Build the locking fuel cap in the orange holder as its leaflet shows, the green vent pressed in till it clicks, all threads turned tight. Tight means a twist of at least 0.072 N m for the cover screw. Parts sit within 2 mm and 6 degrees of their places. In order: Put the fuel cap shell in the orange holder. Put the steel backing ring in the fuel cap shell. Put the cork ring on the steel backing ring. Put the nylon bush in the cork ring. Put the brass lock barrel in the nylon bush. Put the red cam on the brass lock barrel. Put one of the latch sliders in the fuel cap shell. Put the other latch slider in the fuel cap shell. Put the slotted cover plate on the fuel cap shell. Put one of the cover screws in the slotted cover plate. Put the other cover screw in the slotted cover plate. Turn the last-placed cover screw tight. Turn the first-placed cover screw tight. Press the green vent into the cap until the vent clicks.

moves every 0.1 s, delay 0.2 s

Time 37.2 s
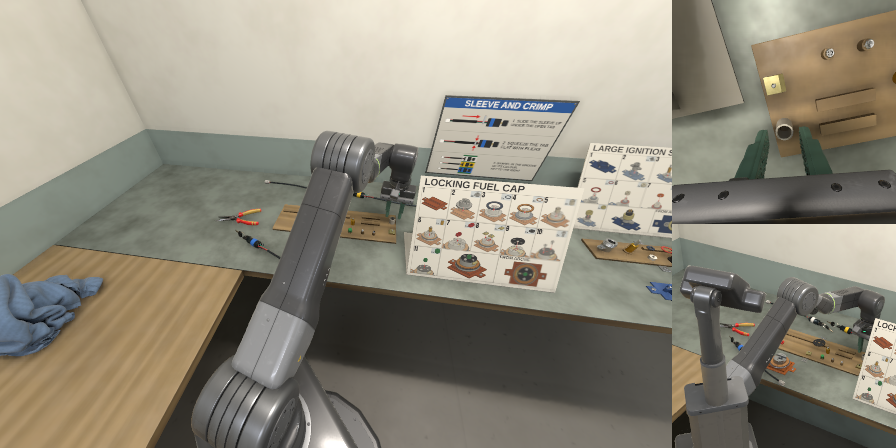C541 R549649429500600500404500528033e500556358

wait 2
R500503499
R500506499
R500506499
R500503499
R499502499
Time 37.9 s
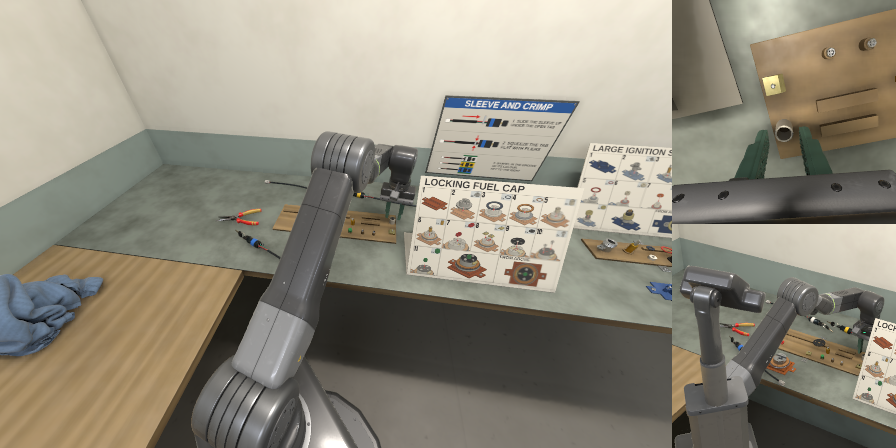C541 R549651429500600500404500528033e500556359

R499502499
R499501499500500500467
hold
R500499499
hold
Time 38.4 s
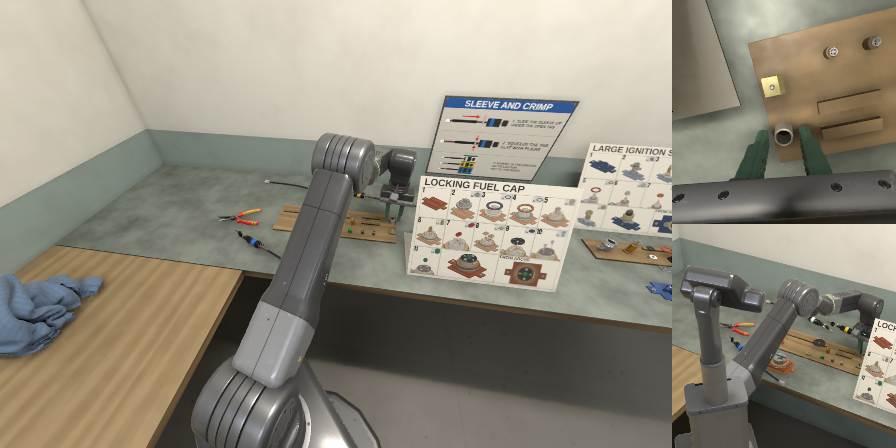C541 R549652429500600500404500528033e500557359

hold
hold
hold
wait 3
R499489499500500499500
R497479497500499498500
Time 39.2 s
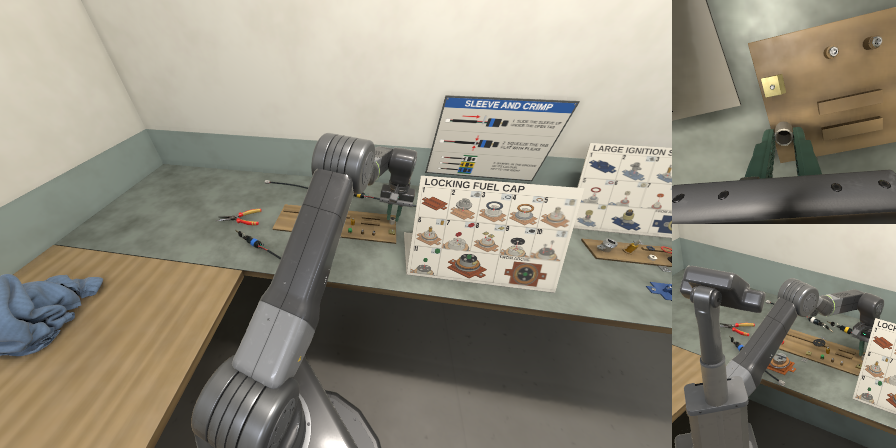C541 R549652429500600500404500528020e500557359

R485473490500498498500
R470474483500498498500
R457482476500498498500
R448493472499498498500
R445498470499497497500
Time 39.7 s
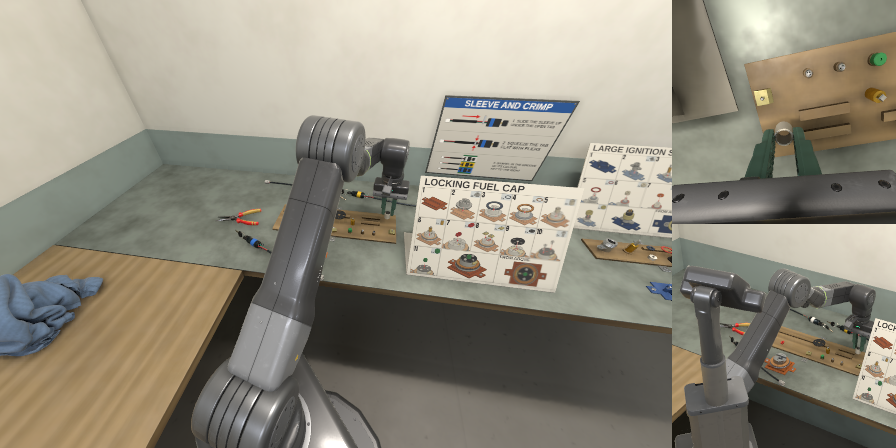C541 R538641423504600500403503526020e492543352

R445498470499497497500
R445498469499497498500
R445499470499497498500
R446499470499498498500
R447498471499498498500
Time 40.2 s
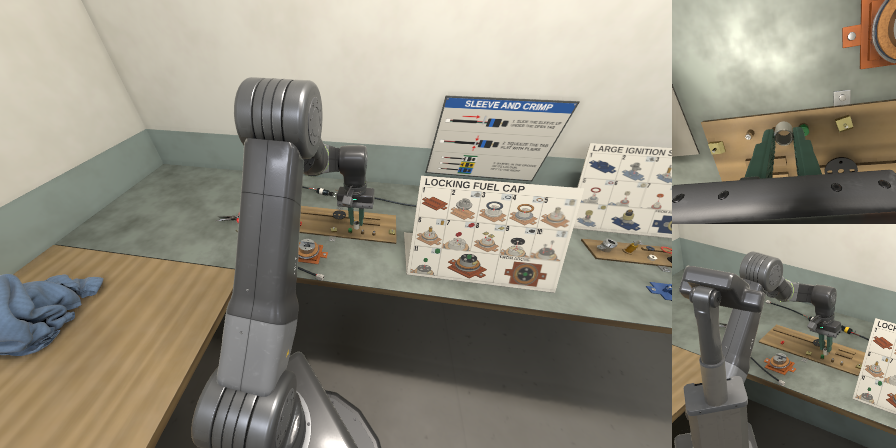C541 R505641406509600499402509520020e474528339

R452498473499497498500
R457500476499498498500
R466503481499499499500
R474506485499499499500
R485508491
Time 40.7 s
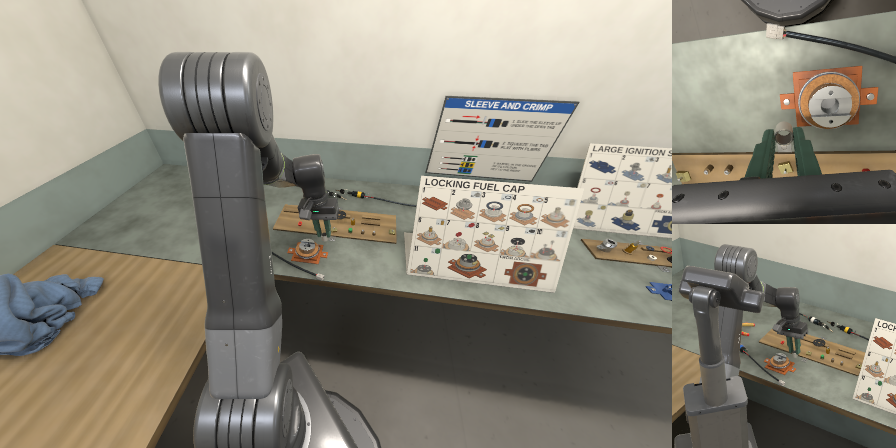C541 R484641394513599498402513517020e462521329

R494509496500499500500
hold
hold
R500499499
hold
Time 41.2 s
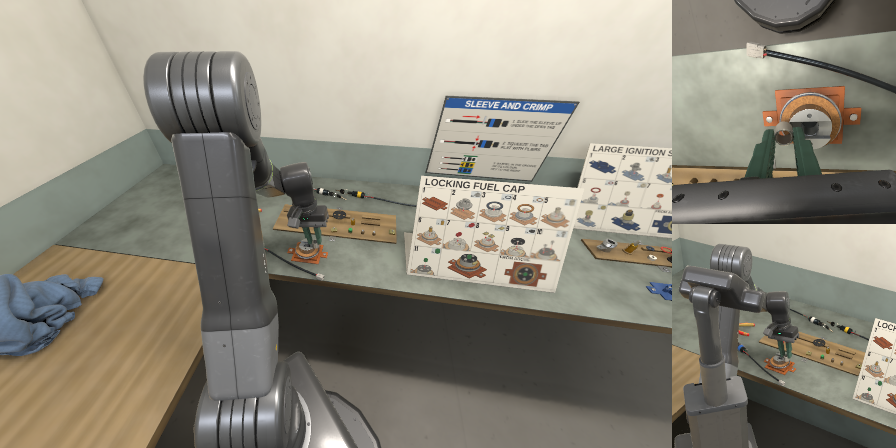C541 R480645392514599498402514516020e460521330

hold
R495500500
R490500501
R487500501
R487500501
R489500501
R492501500
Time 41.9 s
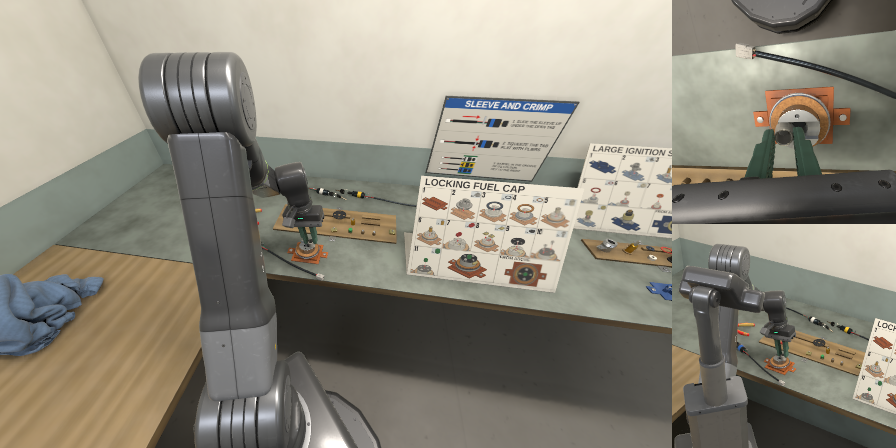C541 R476645393514599498402514516020e458521330

R495501500
R497501500
hold
R498500499
R498500499
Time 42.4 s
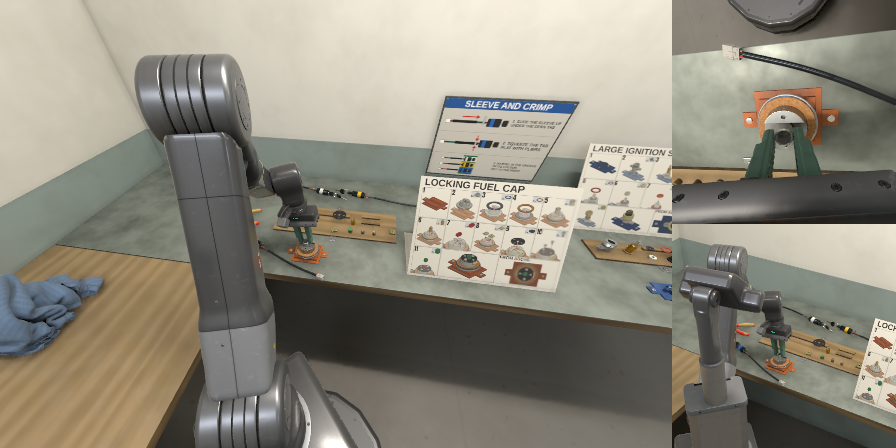C541 R473646394514599498402514516020e457522331

R498500499
R500501499501500504500
R501501499502500508500
R502501498502500509500
R501502499501500508500
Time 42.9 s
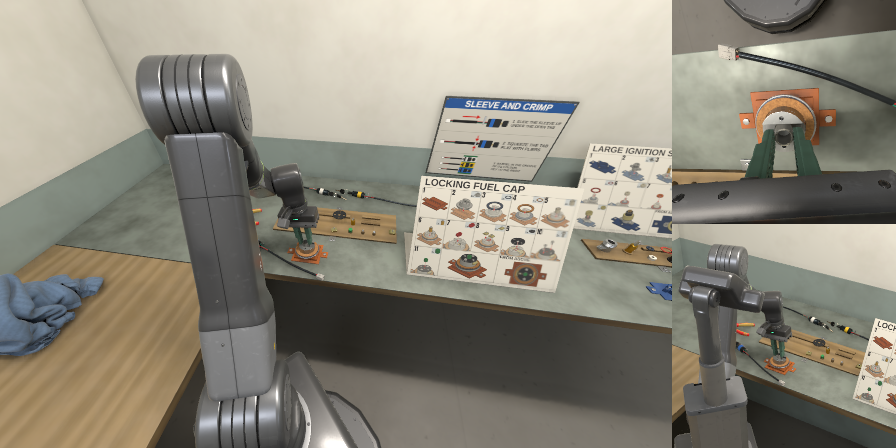C541 R473646394506600499401506516020e458522330

R501503499501500505500
R500503499500500502500
R500504498
R500505499
R500505499
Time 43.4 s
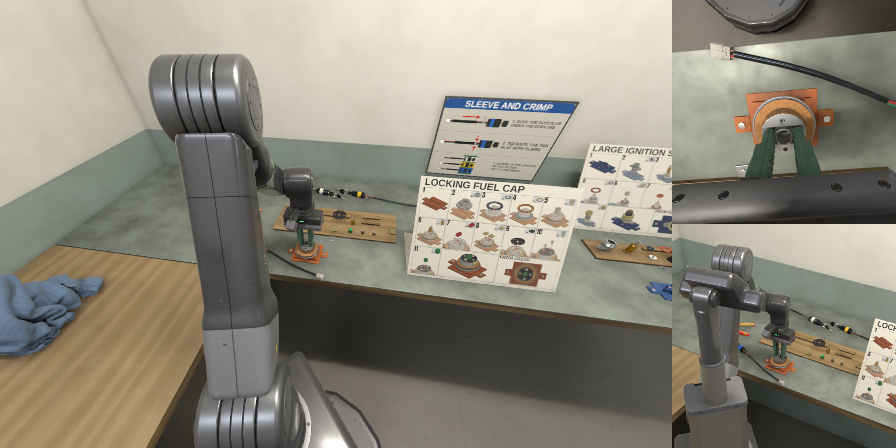C541 R473648393500600500401500516020e460522331

R500504499
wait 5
R500499499500500500510
R500499499500500500508
hold
hold
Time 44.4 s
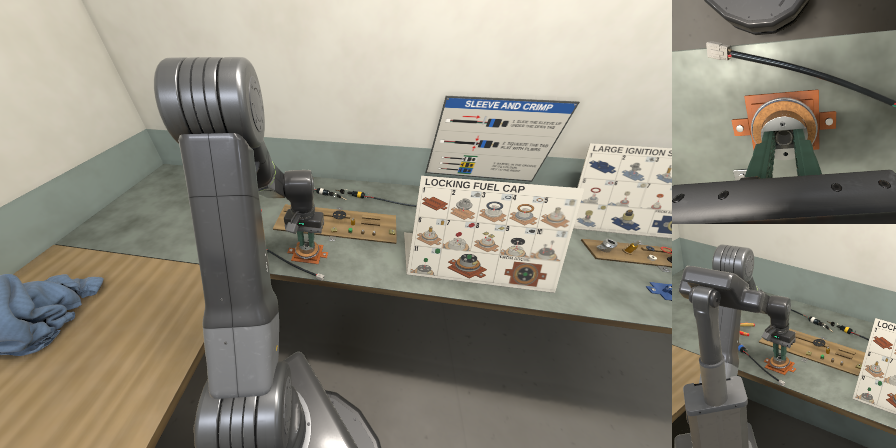C541 R473650393500600500401500516020e460523332

hold
hold
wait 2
R499493499
R502487501
R513486510500495500500
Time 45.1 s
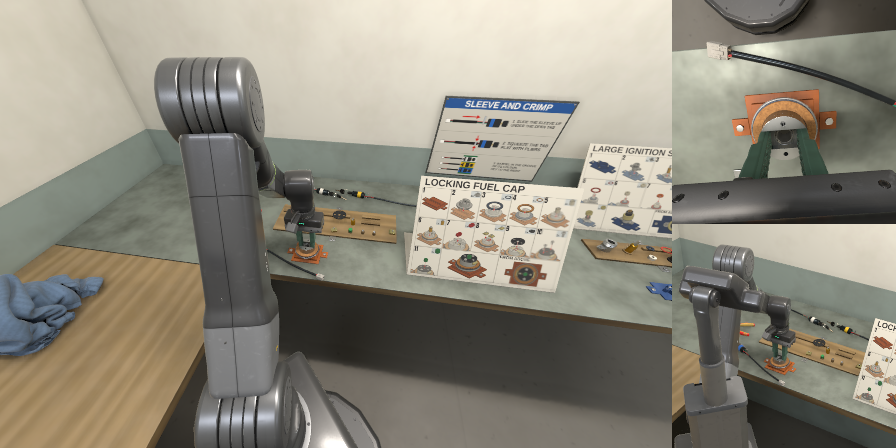C541 R473649393500600500401500516028e460522332

R526490521500490500491
R536495531500485500500
R543497536500482500500
R545499538500481500500
R544499537501480500500
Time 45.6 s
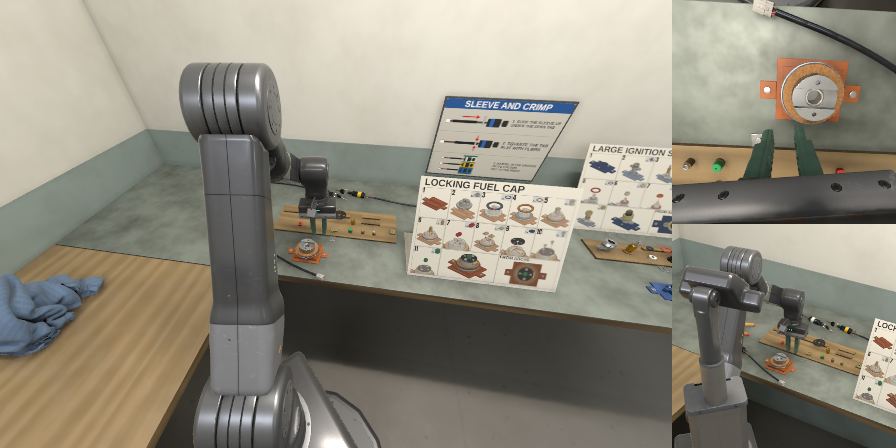C541 R488645406500600500400500495019e468527338

R540500533501480500500
R535500529501481499500
R528501523501484499500
R522502518500487499500
R514504511500493500500
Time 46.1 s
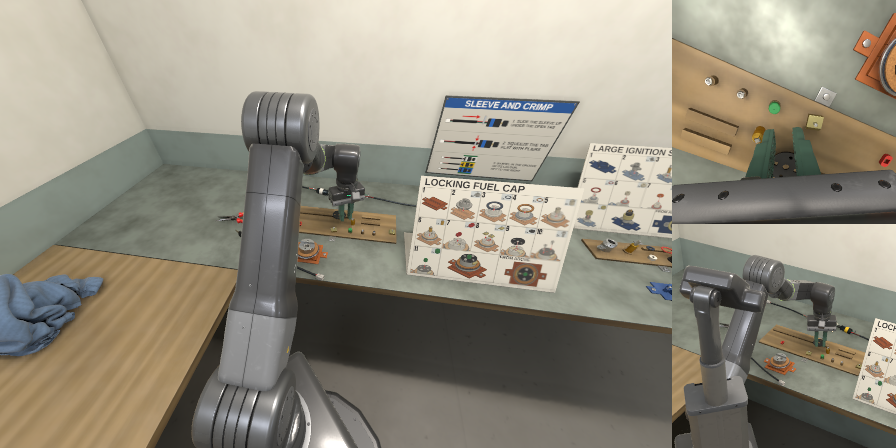C541 R509645425500600500409500459019e478538350

R508505506
R503503502
hold
hold
hold
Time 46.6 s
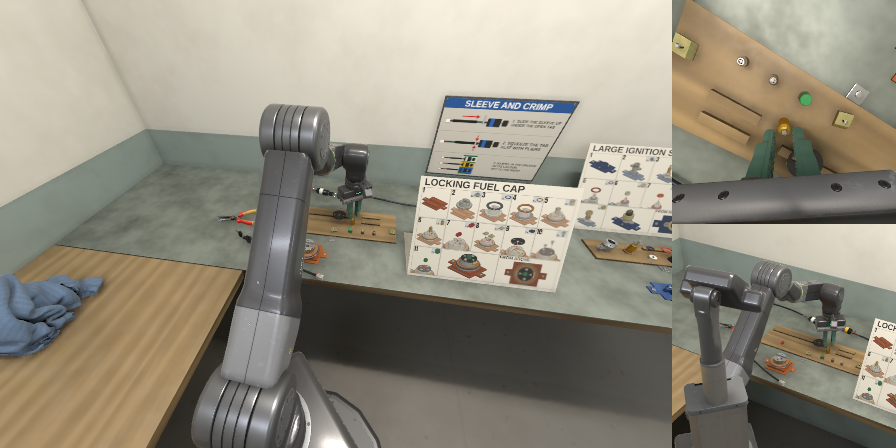C541 R512647427500600500411500455019e480542354

R499503498500497500500
R500506498500495500500
R500506499501496500500
R500504499
R499503499
R500503499
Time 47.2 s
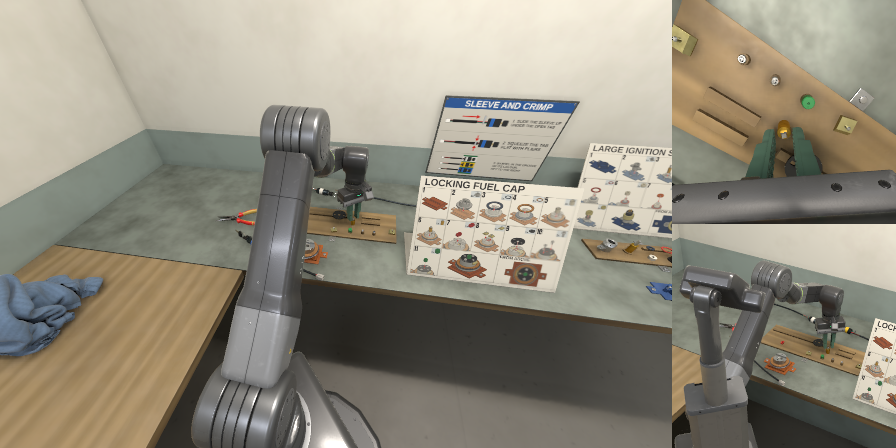C541 R512650427500600500413500451019e480543355

R500502499
hold
hold
R500499499500500500481
hold
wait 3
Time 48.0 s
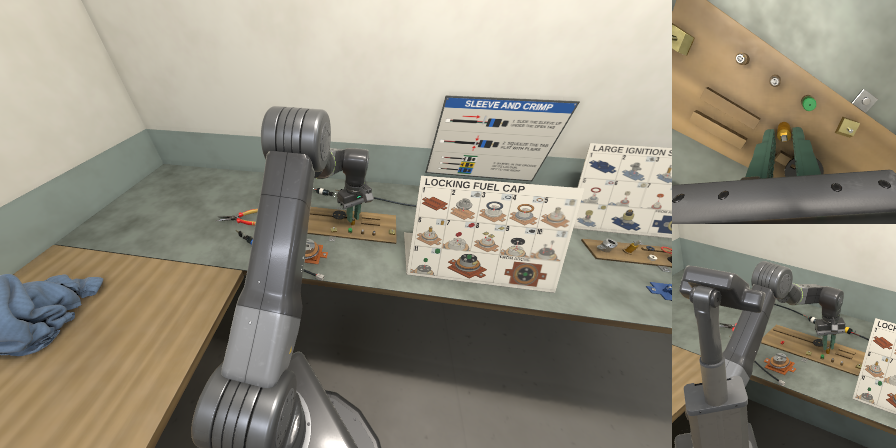C541 R512651427500600500413500451013e480543355

hold
hold
hold
R499490498500504499500
R498481497500507498500
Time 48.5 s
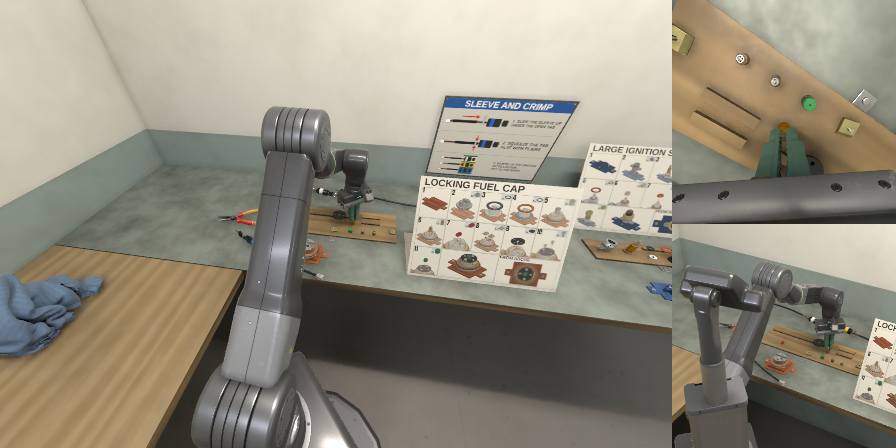C541 R512651427500600500413500451006e481543355

R491475491500510497500
R482474484499512496500
R471480474500514496500
R463490467500515496500
R459496464500515496500
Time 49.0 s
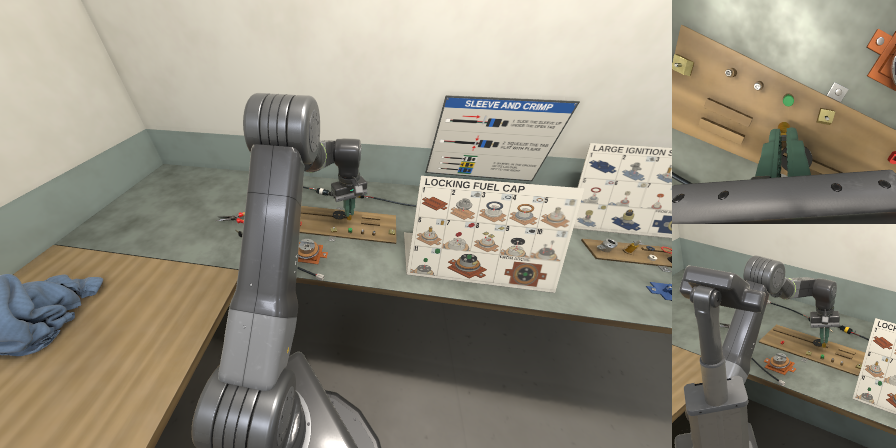C541 R505640421505600500405505469006e474534347

R458497464500516496500
R459497464501516496500
R462498466501515496500
R466499470501514497500
R471500475501513497500
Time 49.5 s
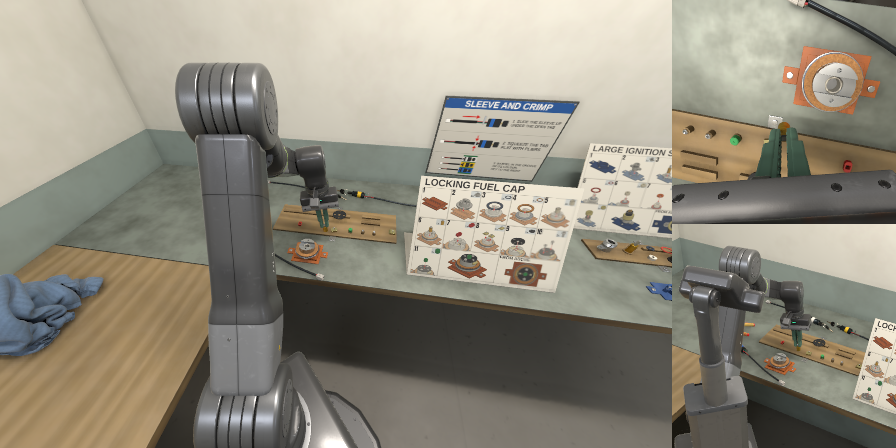C541 R483639403513599498401513497006e462523333

R478503480501511497500
R484507485501508498500
R491509492501505499500
R497508497500502500500
R500505499
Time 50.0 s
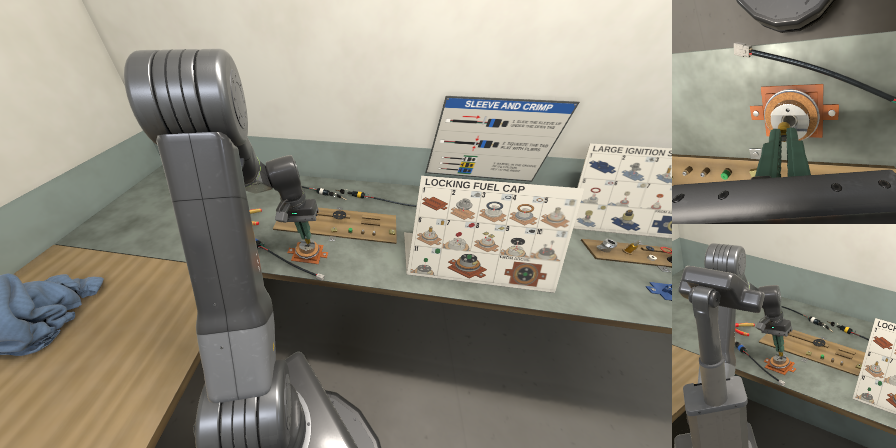C541 R473642394517598498403518515006e456521328

hold
hold
hold
R499501499
R499503499
R498503499
